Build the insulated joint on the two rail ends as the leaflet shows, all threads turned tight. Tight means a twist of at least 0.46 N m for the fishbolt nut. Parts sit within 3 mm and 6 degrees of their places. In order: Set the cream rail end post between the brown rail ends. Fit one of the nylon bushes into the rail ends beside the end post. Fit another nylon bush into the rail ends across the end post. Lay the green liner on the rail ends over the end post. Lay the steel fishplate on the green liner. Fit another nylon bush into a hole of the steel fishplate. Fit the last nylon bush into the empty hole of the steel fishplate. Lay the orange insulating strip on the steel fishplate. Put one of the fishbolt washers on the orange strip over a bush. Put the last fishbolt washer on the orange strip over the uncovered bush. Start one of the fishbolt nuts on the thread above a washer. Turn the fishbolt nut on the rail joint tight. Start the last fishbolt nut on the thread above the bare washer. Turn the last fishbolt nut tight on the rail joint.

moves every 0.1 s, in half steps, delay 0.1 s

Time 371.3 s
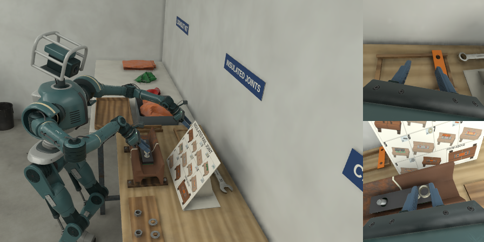C526 R477709593567572517525500403028e414667513 L537723690572569497496500400061e431685727

R480500610500476500500e545502561
R477502609500476500500e541500565
R478504600500478500500e536502560
R481508588502480499500e527506554
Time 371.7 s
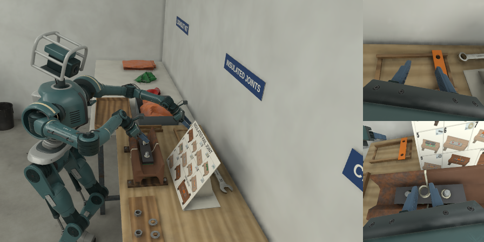C526 R472709616563573528541500409028e423667527 L537723690572569497496500400061e431685727

R486514561502486499500
R492518535500492500500
R497514512
R499508503
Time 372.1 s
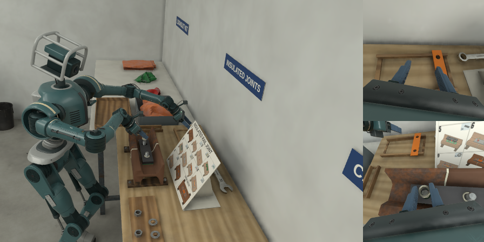C526 R470712625561572533548500412028e425669533 L537723690572569497496500400061e431685727

R500504500
hold
hold
R500502500
R500506500
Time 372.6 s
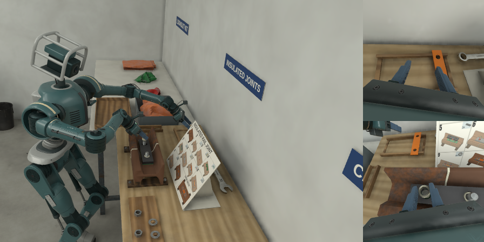C526 R470713625561572533548500412028e425670533 L537723690572569497496500400061e431685727

R500512500
R500516500500498500500
R500522500
R500526500
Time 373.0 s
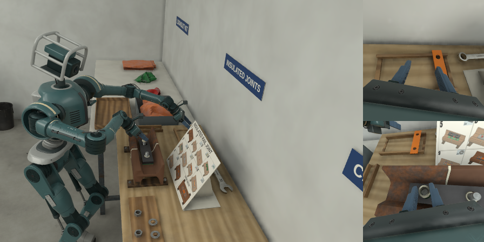C526 R470717625560572533548500412028e425672533 L537723690572569497496500400061e431685727

R500528500
R500526500
R500518500
R498510501
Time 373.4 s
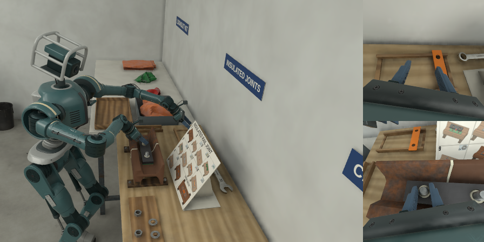C526 R470721625561572533548500412028e425675533 L537723690572569497496500400061e431685727

R498508501
hold
hold
hold
R500504500501504502500
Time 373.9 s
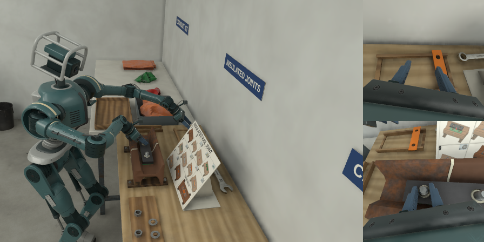C526 R470722625561572533548500412028e425676533 L537723690573569497496500400061e431685727

R500504500501510502500
R500504500499518503500
R501504497499524503500
R501504497501528502500e511500533
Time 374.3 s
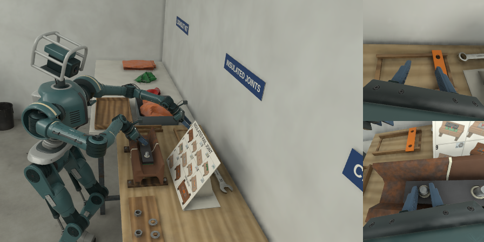C526 R470722625564572526538500407028e426677536 L537723690572569497496500400061e431685727

R501504497500532500500
R501504497500530500500
R501504497501528502500
R501504497501522502500
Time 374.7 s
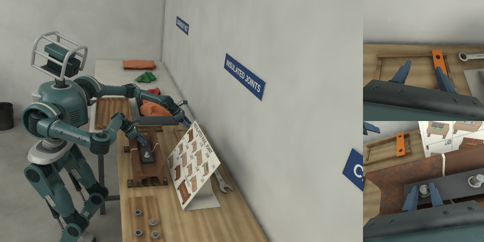C526 R470722625568572513518500402028e428677543 L537723691573569497496500400061e431685727

R499502498501516502500
hold
R500502500498504501500
hold
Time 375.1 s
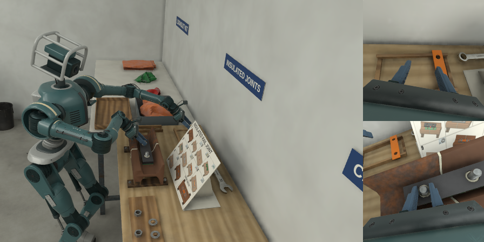C526 R470722625569572508511500401028e429678545 L537723690572569497496500400061e431685727

hold
R502500499500500500510
R502500499500500500508
hold
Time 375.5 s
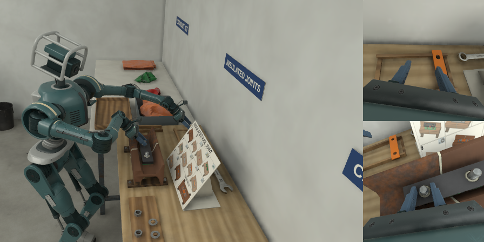C526 R471722625569572507511500401037e429678545 L537723690572569497496500400061e431685727

hold
hold
hold
R500484500 L506504489499494503500
R500468496 L512508473499488507500
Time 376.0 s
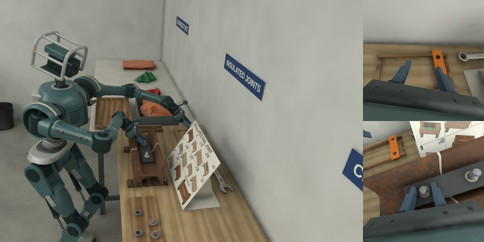C526 R471721625569572507511500401036e429677545 L537723690572569498498500400061e431685726

R502454481500502500500 L521516449500482513500
R506450464500504500500 L527520435499476518500
R513464437500508500500 L528524428498474519500
R516482411502512499500 L526526431499476518500
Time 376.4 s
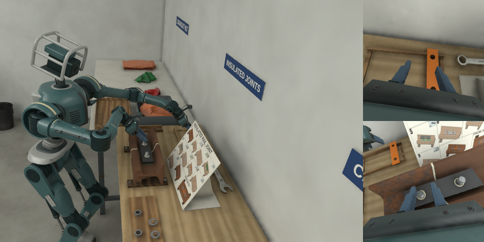C526 R472712617569572505508500400036e428672539 L542727677563577508514499401061e443687709

R517494398501512497500e469492422 L515526447500482513500
R517498393499512498500e463492418 L507520468499490507500
R517498393499514498500e460496426 L504514489
R517500393500514500500e454500429 L503508497
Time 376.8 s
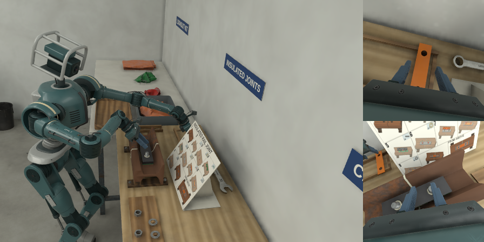C526 R476711594570572499498500400036e420671521 L545732669556582513523500403061e448687697

R519502392500514500500e453498431
R516504391499514498500e449500436
R517506393499514498500e447504441
R517506393500514500500e448500449
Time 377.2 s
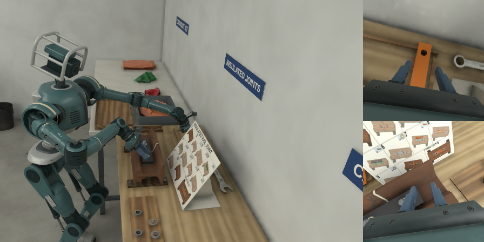C526 R480711571570571492488500401036e408671507 L545732669557581513523500403061e448687697

R514512392500514500500e448500453
R515510394499512498500
R513514393499512498500
R513518393500514500500
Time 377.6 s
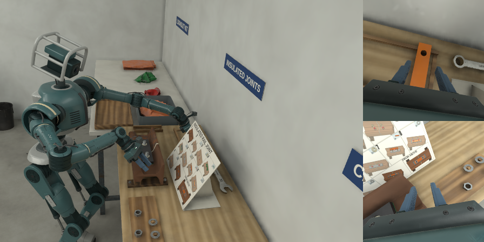C526 R483714547569571485478500402036e397672498 L545732669557581513523500403061e448688697

R515520394500514500500
R513522395499514498500e459502477 L500502500
R511522394499514498500e466500483
R512522396499512498500e469502486
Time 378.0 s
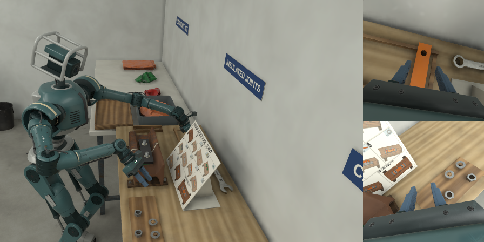C526 R486719524568570477468500405036e388673492 L545732669557581513523500403061e448687697

R511524398499512498500e475504489
R510522407499512498500
R507516429500510500500
R503508454500506500500
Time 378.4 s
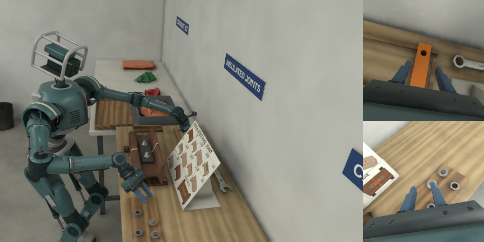C526 R488724504566570472460500408036e383674491 L545732669557581513523500403061e448687697

R502504479
hold
R500500500
hold
L500502500
L500510500
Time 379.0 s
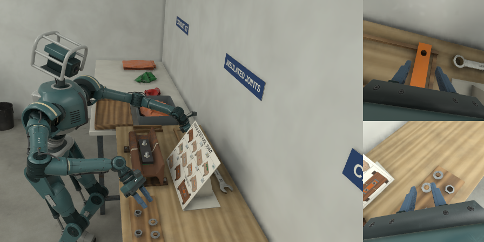C526 R488724502566570471459500409036e383674490 L545732669557581513523500403061e448687697

L499520503501498502500
L499534503
L501544502
L500544500
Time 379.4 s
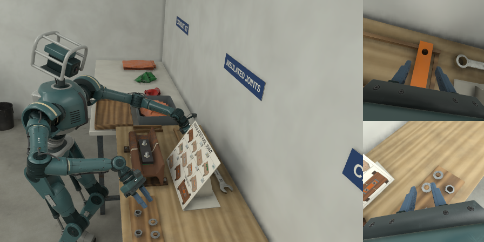C526 R488724502566570471459500409036e383674490 L545738670556582514524500403061e447690696

L500536500
L498524501
L500514500
L500506500
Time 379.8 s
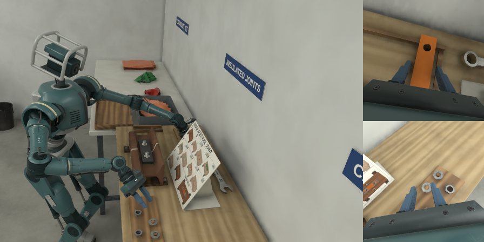C526 R488724502566570471459500409036e383674490 L545745670556582514524500403061e447692695

hold
hold
L500500500500500500472
hold
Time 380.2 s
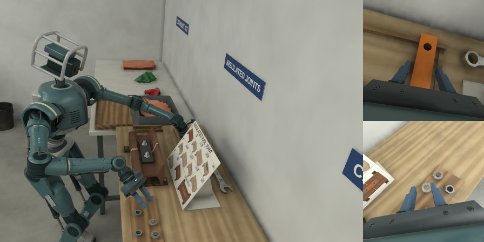C526 R488724502566570471459500409036e383674490 L545745670556582514524500403061e447692695

hold
hold
hold
hold
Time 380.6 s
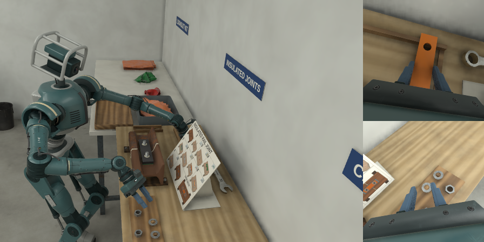C526 R488724502566570471459500409036e383674490 L545745670556582514524500403045e447692695

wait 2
L500490500
L498478501
L491458504500504500500
L479440507500510500500
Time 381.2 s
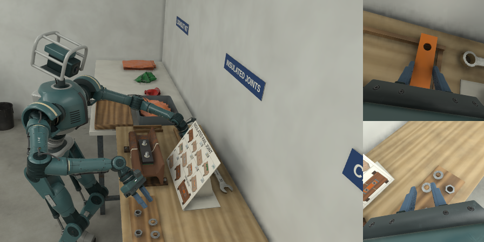C526 R488724502566570471459500409036e383674490 L544741670556582513522500403045e447691697

L460430509500522500500
L442428509500532500500
L429428504501538502500
L423428496499542503500
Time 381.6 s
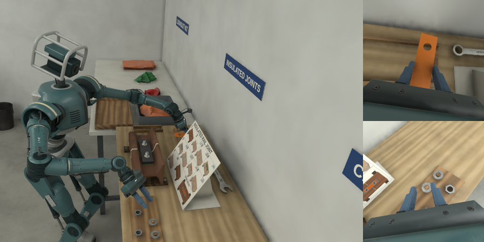C526 R488724502566570471459500409036e383674490 L533725671558582501502501400045e440686714

L423426485498544501500
L424426478500544500500
L426426468500544500500
L429428460501544502500
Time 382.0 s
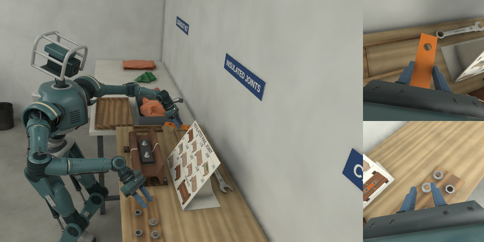C526 R488724502566570471459500409036e383674490 L516709667555582483470500405045e433680726

L430432453501544502500
L431434446500542500500
L431444437500542500500
L432458428498544501500
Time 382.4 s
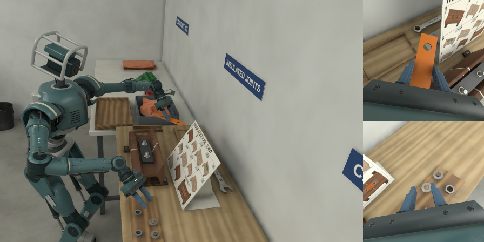C526 R488724502566570471459500409036e383674490 L501695655547582467442501419045e432676728

L433486421499544503500
L437508419500542500500
L439526416500542500500
L445536413498540501500e522516470
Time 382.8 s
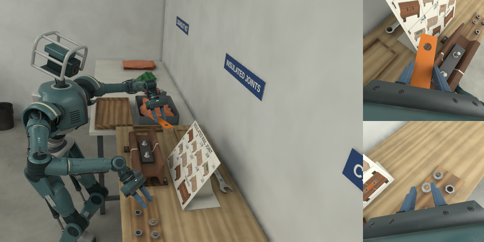C526 R488724502566570471459500409036e383674490 L487696637533582454419500442045e435678723

L450542411498538501500
L455540411500536500500
L458540414500532500500
L466538421500528500500
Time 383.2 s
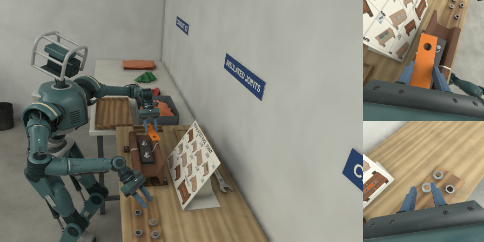C526 R488724502566570471459500409036e383674490 L477704618519582446406500466045e441683714

L478542442500520500500
L485544463500512500500
L493540484498506501500
L498532496
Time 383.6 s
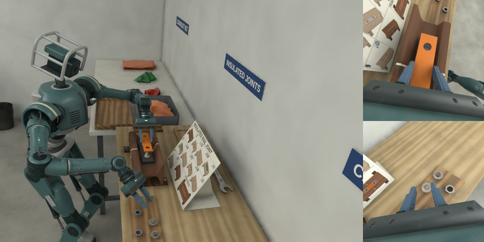C526 R488724502566570471459500409036e383674490 L474714609513582445403500476045e443688708

L503520501
L501510502
hold
L500500500
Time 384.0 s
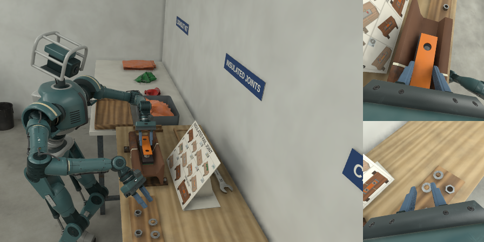C526 R488724502566570471459500409036e383674490 L474717609513582444403499476045e443689708

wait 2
L500502500
L500506500
L498512501
L500516500
L500520500
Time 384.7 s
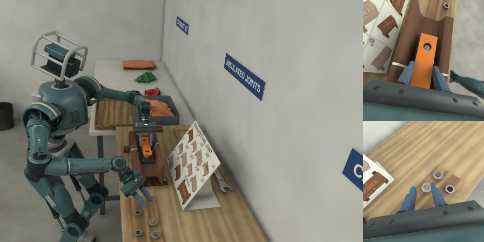C526 R488724502566570471459500409036e383674490 L474719609513582444403499476045e442690708

L500520500
L500516500
L500510500
hold
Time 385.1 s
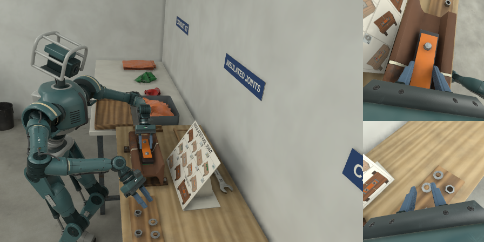C526 R488724502566570471459500409036e383674490 L474722609513582444403499476045e442692708

hold
hold
L500500500500500500510
L500500500500500500505
hold
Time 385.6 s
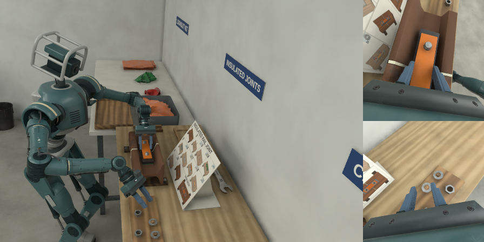C526 R488724502566570471459500409036e383674490 L474723609513582444403499476051e442692708

hold
hold
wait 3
R509510496500500500516 L500484500
R518522492 L499464503
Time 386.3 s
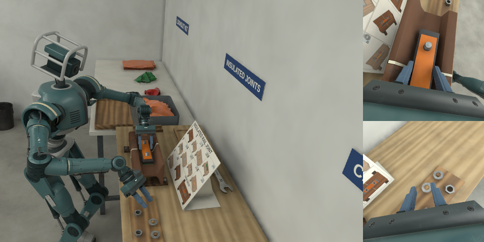C526 R488724502566570471459500409036e383675491 L474723609513582444403499476050e442691708

R528536485501500502500 L502440508499498498500
R534544482 L502424519497494499500
R526540486501500502500 L505424540497486497500
R516530493 L507430563494480496500
